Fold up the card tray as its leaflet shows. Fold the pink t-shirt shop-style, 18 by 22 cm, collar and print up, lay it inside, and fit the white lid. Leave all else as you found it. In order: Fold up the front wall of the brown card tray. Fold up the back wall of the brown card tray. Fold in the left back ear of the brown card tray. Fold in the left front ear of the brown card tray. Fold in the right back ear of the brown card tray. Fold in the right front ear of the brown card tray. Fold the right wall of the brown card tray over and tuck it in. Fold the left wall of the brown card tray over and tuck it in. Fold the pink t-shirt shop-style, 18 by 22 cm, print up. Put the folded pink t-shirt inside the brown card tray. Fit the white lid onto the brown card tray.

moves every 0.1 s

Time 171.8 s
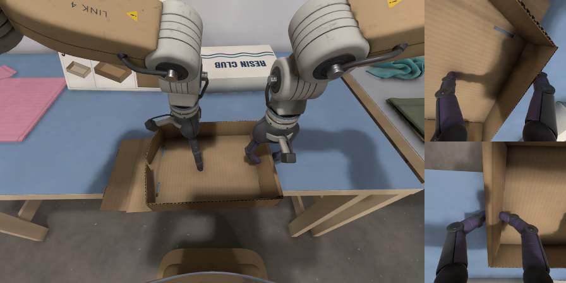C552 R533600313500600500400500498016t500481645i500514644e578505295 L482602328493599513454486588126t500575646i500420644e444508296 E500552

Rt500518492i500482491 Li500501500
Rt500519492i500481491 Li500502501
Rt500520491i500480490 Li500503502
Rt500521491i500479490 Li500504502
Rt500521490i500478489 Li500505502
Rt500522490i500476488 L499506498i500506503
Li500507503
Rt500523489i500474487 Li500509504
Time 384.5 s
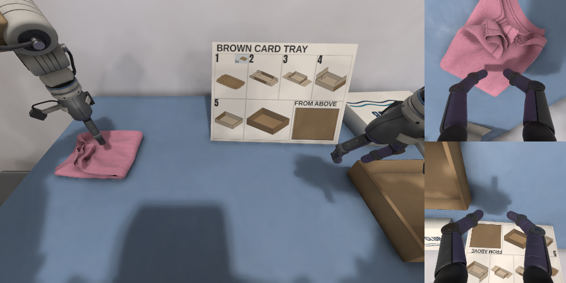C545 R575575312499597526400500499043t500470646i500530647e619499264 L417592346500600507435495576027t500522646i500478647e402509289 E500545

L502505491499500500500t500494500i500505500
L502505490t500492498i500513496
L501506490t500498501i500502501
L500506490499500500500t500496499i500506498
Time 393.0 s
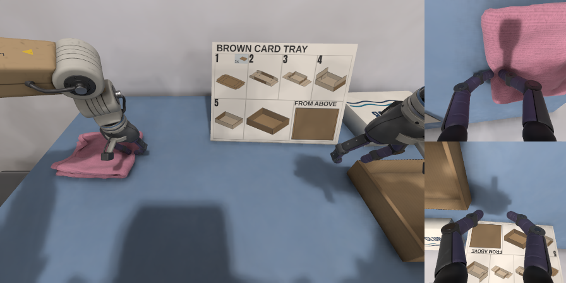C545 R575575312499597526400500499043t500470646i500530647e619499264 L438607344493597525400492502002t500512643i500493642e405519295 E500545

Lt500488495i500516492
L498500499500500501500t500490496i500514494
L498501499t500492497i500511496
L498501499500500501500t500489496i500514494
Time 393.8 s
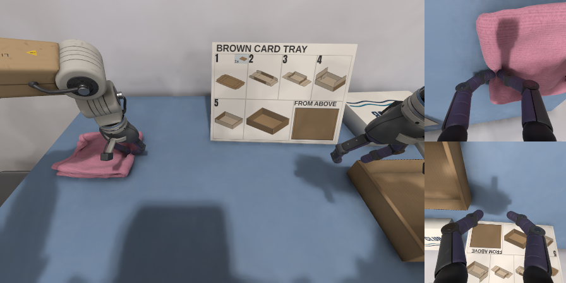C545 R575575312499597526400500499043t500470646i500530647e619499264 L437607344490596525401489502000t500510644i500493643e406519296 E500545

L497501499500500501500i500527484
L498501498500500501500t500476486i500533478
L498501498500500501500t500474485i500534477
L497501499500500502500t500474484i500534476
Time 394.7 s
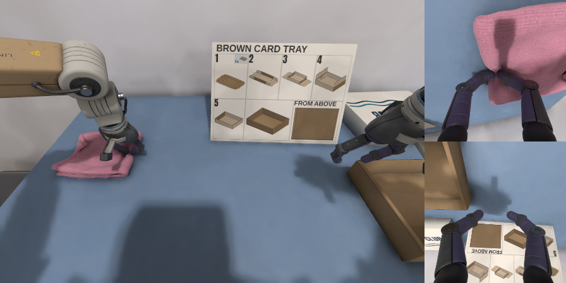C545 R575575312499597526400500499043t500470646i500530647e619499264 L436607344487596525401486502000t500510644i500494642e407518296 E500545

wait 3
L498499499
L498497499
L498493499500499500500
L498490499
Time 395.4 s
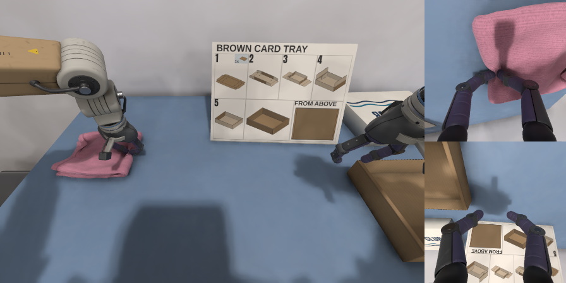C545 R575575312499597526400500499043t500470646i500530647e619499264 L435606344487596525401486502000t500510644i500494643e407518295 E500545

L497488499
L497488499499500500500e502490497
L496488499e504488497
L496488499e502490497
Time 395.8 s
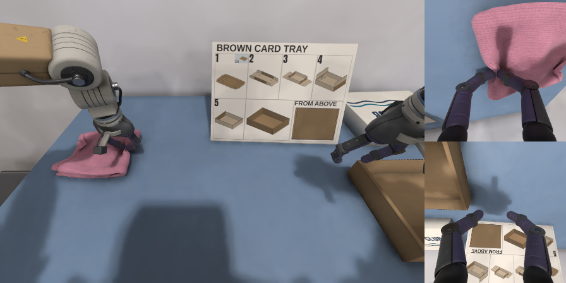C545 R575575312499597526400500499043t500470646i500530647e619499264 L434601344487596524401486502000t500510644i500494643e407514294 E500545

L495489498
L495489499499500500500
L495489499
L496489499
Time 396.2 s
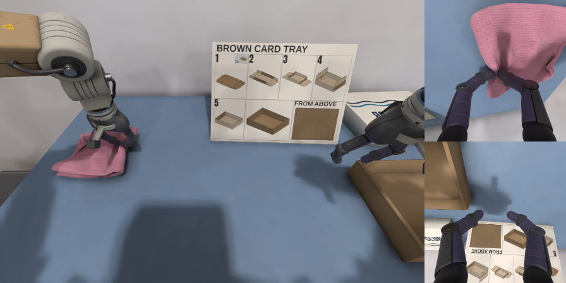C545 R575575312499597526400500499043t500470646i500530647e619499264 L432597344487596523401486502000t500510644i500494642e406511292 E500545

L496490499
L497493499
hold
hold
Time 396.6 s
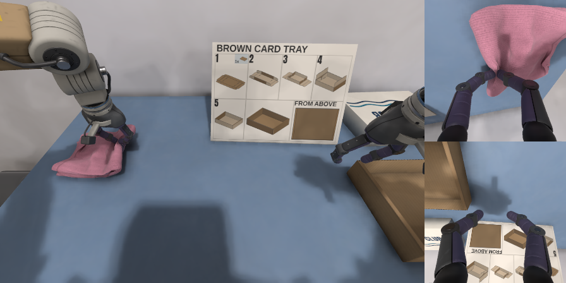C545 R575575312499597526400500499043t500470646i500530647e619499264 L431594344487596523401486502000t500510644i500494642e405510292 E500545

hold
L498496499
L496492499
L493489499499500500500
L492487499499500499500
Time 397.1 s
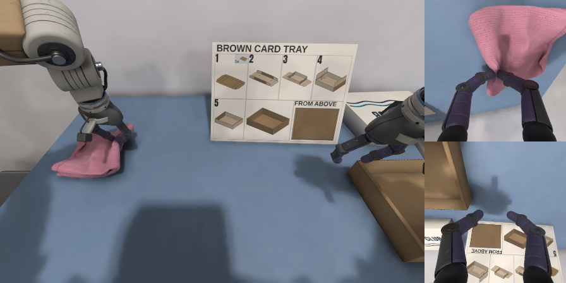C545 R575575312499597526400500499043t500470646i500530647e619499264 L430592344487597522401486502000t500510644i500494642e405508291 E500545

L491486499499499499500
L491485499
L491485498499500500500e501489494
L492485498499500499500e502487493
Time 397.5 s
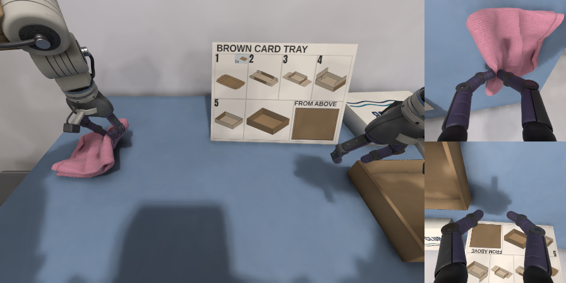C545 R575575312499597526400500499043t500470646i500530647e619499264 L426586344488597521401487502000t500510644i500494642e403505288 E500545

L492485499e501490494
L491485499
L491486499499500500500
L491486499499500499500
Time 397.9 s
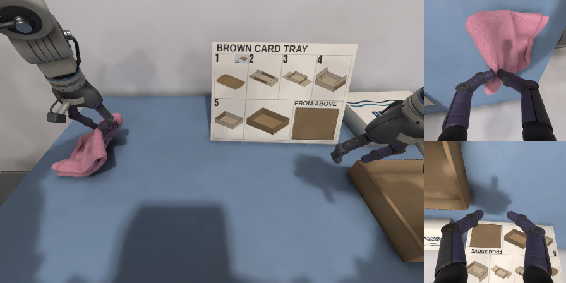C545 R575575312499597526400500499043t500470646i500530647e619499264 L423580344489597520401488502000t500510644i500494642e402501285 E500545

L491486499499500499500
L491486498
L491486499500500499500
L490486499
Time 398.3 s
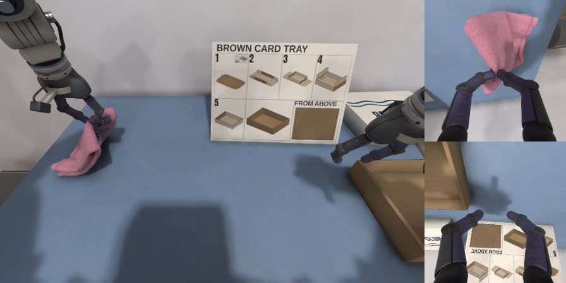C545 R575575312499597526400500499043t500470646i500530647e619499264 L419574344490598519401490502000t500510644i500494643e401499283 E500545

L490487498500500499500
L490487498500500499500
L490487498500500498500
L490486499e502492495
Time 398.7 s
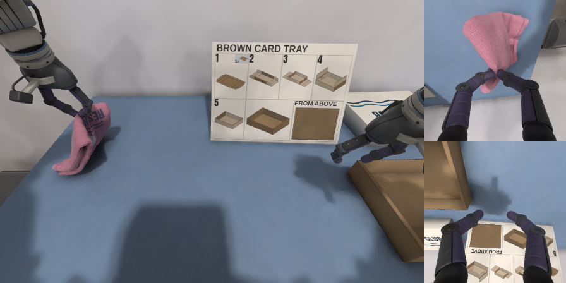C545 R575575312499597526400500499043t500470646i500530647e619499264 L415569344493598519400492502000t500510644i500494643e399497281 E500545

L490486499500500499500e505490494
L490487498500500499500e504493496
L492489498
L494491499500499499500
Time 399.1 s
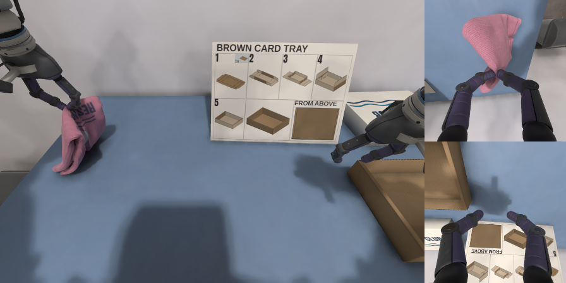C545 R575575312499597526400500499043t500470646i500530647e619499264 L411564344494598519400494502000t500510644i500494643e399493278 E500545

hold
L499498498500500500500
hold
hold
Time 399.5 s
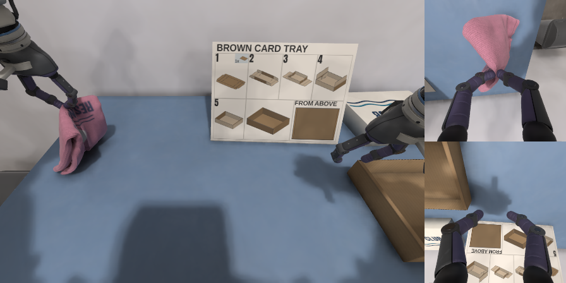C545 R575575312499597526400500499043t500470646i500530647e619499264 L410563344495598519400494502000t500510644i500494643e399493278 E500545

hold
L500499499
hold
L498496499
L496491498500500499500
L493485498
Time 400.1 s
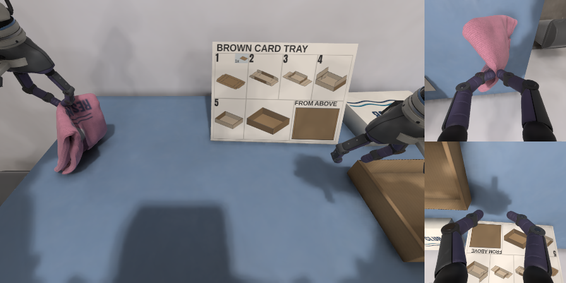C545 R575575312499597526400500499043t500470646i500530647e619499264 L409561344496598519400495502000t500510644i500494642e400493277 E500545

L489481498500500499500
L488480498500500498500
L489479497
L494479494500500499500
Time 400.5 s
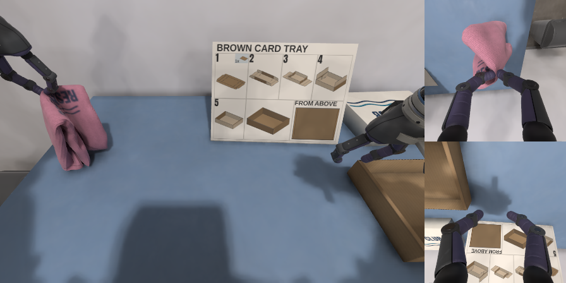C545 R575575312499597526400500499043t500470646i500530647e619499264 L404552344498598519400498502000t500510644i500494642e401490276 E500545

L500481491
L505483488e505488490
L509484486500499499500e504487488
L511484485
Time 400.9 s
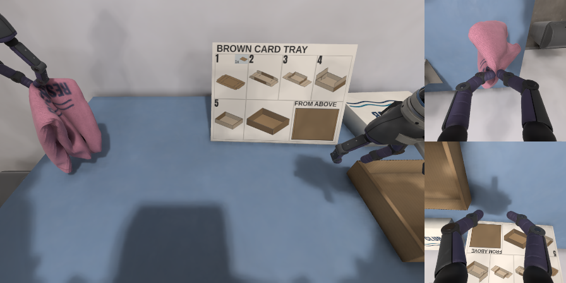C545 R575575312499597526400500499043t500470646i500530647e619499264 L407546339499598519400499501000t500510644i500494642e403486271 E500545

L512484484
L513484484e507489488
L512485485500500499500e507489488
L512486484
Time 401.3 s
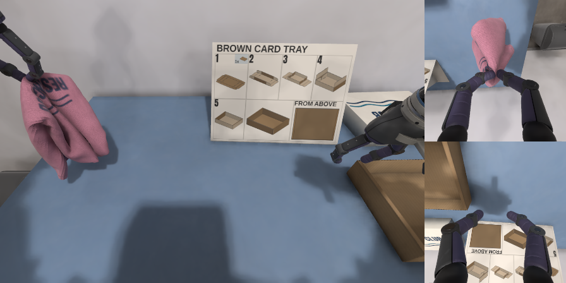C545 R575575312499597526400500499043t500470646i500530647e619499264 L412539333500598520400500501000t500510644i500494642e404481265 E500545

L513489484
L514491483
L516494483e503493488
L516495482e503493488
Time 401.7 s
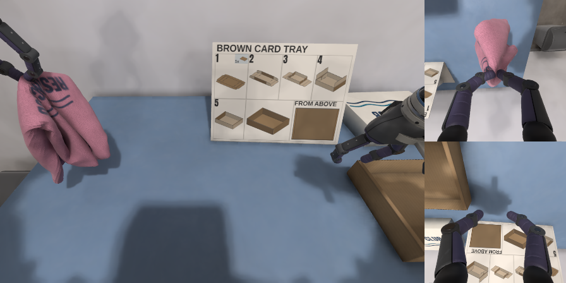C545 R575575312499597526400500499043t500470646i500530647e619499264 L418536326500598520400499501000t500510644i500494642e404478260 E500545

L516496481e501495491
L516496482
L516496483
L517496483
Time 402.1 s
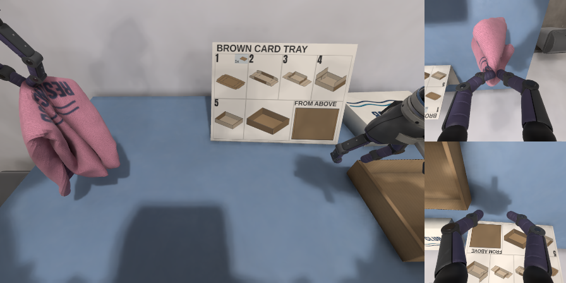C545 R575575312499597526400500499043t500470646i500530647e619499264 L426535319500598520400499501000t500510644i500494642e403476255 E500545

L517496482
L516496482
L516496482
L516496482
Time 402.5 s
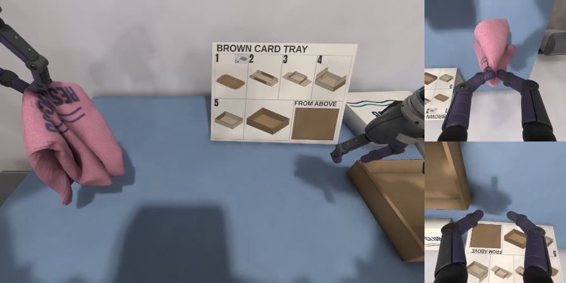C545 R575575312499597526400500499043t500470646i500530647e619499264 L433534312500598520400499501000t500510644i500494642e403475252 E500545

L516496482
L514497485
L510497489
L505498493
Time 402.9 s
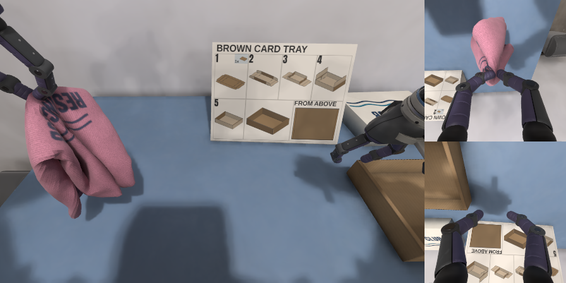C545 R575575312499597526400500499043t500470646i500530647e619499264 L438533306500598519400499501000t500510644i500494642e404474251 E500545

hold
L500499498
L500499499500499499500
hold
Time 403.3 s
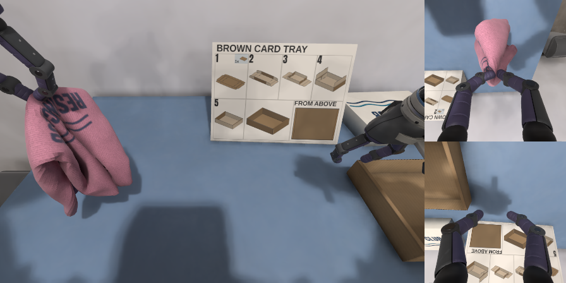C545 R575575312499597526400500499043t500470646i500530647e619499264 L439533306500598519400500500000t500510644i500494642e403474250 E500545

L499499499500500500500
hold
hold
hold
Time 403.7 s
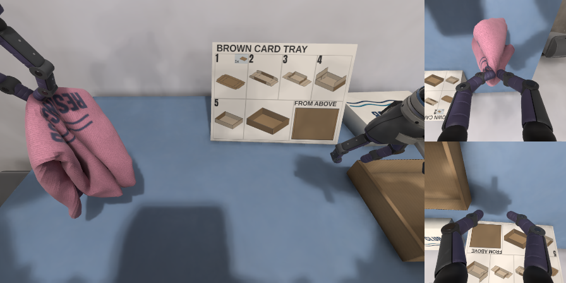C545 R575575312499597526400500499043t500470646i500530647e619499264 L438533306500598519400500501000t500510644i500494642e403474250 E500545

hold
hold
hold
hold
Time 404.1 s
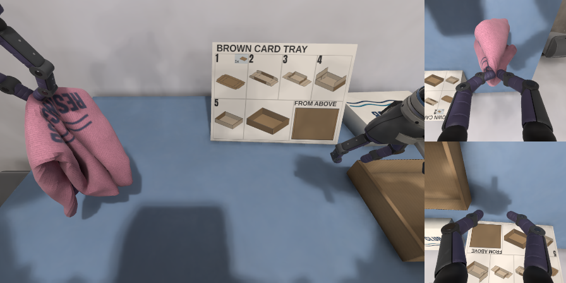C545 R575575312499597526400500499043t500470646i500530647e619499264 L438533306500598519400500501000t500510644i500494642e403474250 E500545

hold
hold
hold
hold
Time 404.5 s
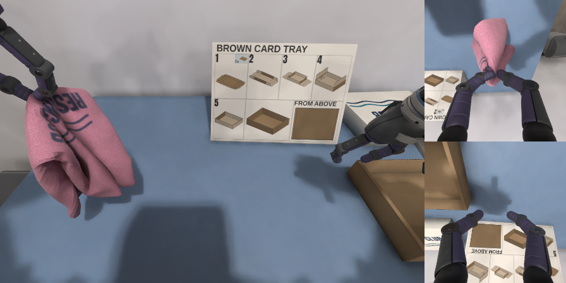C545 R575575312499597526400500499043t500470646i500530647e619499264 L438533306500598519400500501000t500510644i500494642e403474250 E500545

hold
hold
hold
hold
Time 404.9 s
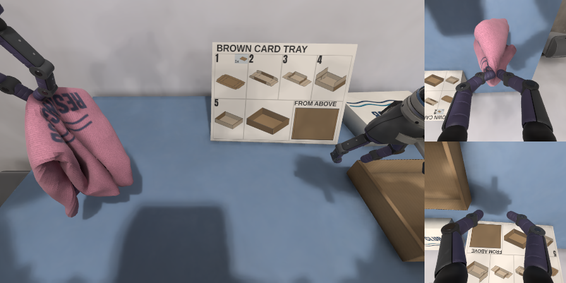C545 R575575312499597526400500499043t500470646i500530647e619499264 L438533306500598519400500501000t500510644i500494642e403474250 E500545

hold
hold
hold
hold
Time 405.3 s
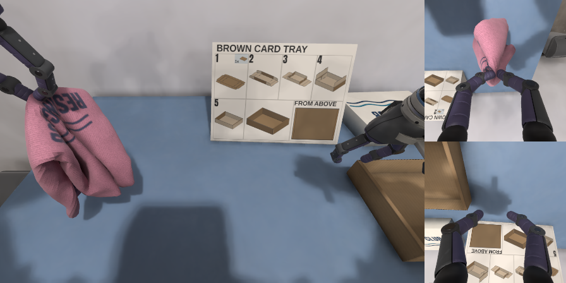C545 R575575312499597526400500499043t500470646i500530647e619499264 L438533306500598519400500501000t500510644i500494642e403474250 E500545

hold
hold
R497495499500497500500t500499500i500501500 L503499498500503500500
R493492498501494500500t500498500i500502500 L506499499500506500500
R490488498501491500500 L509500499501509500500
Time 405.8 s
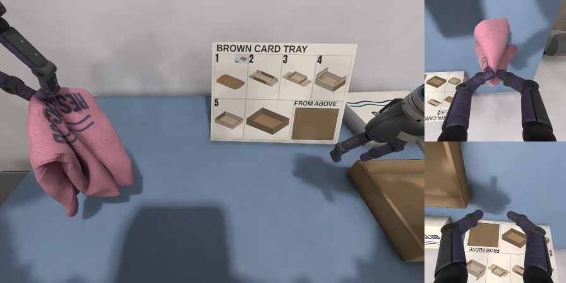C545 R573574312498596526400500494044t500469646i500530647e618498264 L440533306501598519400500505000t500510644i500494642e404474251 E500545

R487485498501488500500 L510500499501511500500
R485483498501487501500 L511501499500513499500
R486484498500487501500t500499500i500502500 L512501500500513499500
R486484498501487500500 L512501500501513500500e503499502
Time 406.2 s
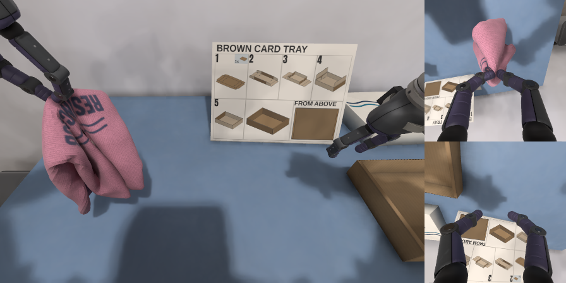C545 R568567312493596526403499476047t500468646i500532647e617496263 L445534306505598519403500523000t500510644i500494642e404474252 E500545

R486484498501487500500t500498500 L513500499501513500500
R486484498501487501500 L512500498501513499500
R486484498501487501500i500501500 L512501500501513499500
R486484498501487500500 L512501500500513499500
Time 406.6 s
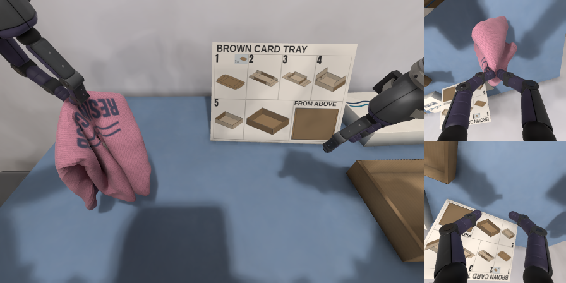C545 R562561311487596526409499458050t500466646i500533647e615493262 L451535307509598519409500541000t500510644i500494642e405474253 E500545

R486484498501487500500t500499500i500502500 L512501500500513499500
R486484498501487500500 L512501499501513500500
R486483498501487501500t500498500 L512500499501513500500
R486484498501487501500e492493499 L512500499501513499500
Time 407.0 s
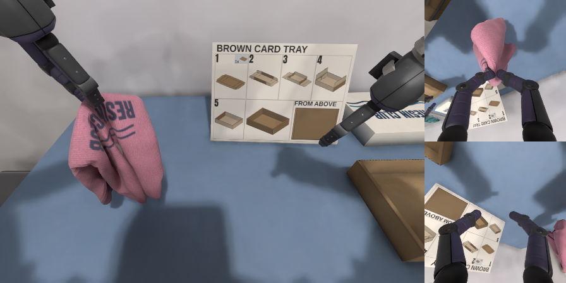C545 R556554311482595524420500441052t500465646i500534647e613491262 L456535307512598518419500558000t500510644i500494642e406474255 E500545

R485485498500487501500i500501500e491492499 L512501500501513499500e503504511
R483486498501487501500 L512501500501513499500e504504512
R482487498501487502500t500499500i500502500 L512500500500513499500
R482488498501487503500 L512500499500513499500
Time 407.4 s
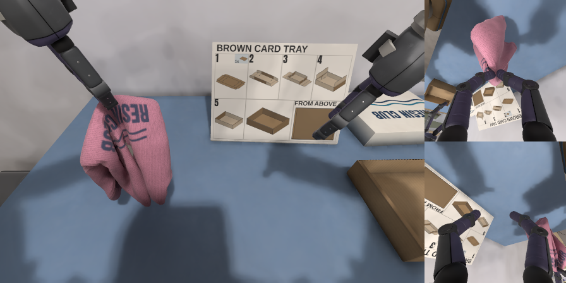C545 R549549310476595521433500426054t500464646i500535647e610488262 L462536307517597515432500573000t500510644i500494642e407476258 E500545

R480489498501488503500 L512501499501513499500
R480490498502488503500 L512501500501513499500
R479490498502487504500t500499500 L512501500500513499500
R479491498501487504500 L512501500500513499500
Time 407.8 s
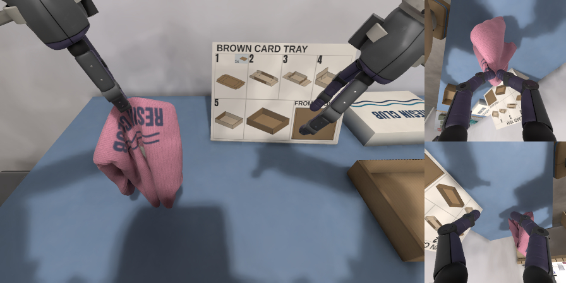C545 R540544310468593518448499415056t500463646i500536647e607487264 L468537307521597512447500585000t500510644i500494642e410476261 E500545

R479490498501488504500t500499500i500501500 L512501500501513499500
R479490497502488503500 L512501500501513499500
R480490497502487503500t500499500i500502500 L512501499501513499500
R480490498501487504500 L512501499500513499500
